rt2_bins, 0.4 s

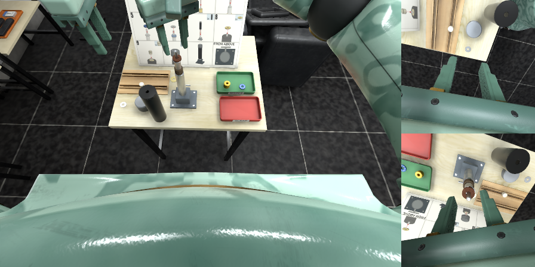R 480 63 1029, 0 0 -100, -47 88 0, 38. L 476 234 1042, 0 1 -100, -100 2 0, 37. Base. Head 0 69. Camera 133 0 1320, 36 0 -93, 0 -100 0

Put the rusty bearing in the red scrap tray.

0 129 129 123 128 128 128 167 128 128 128 128 128 128 169 128 128 128 128 128
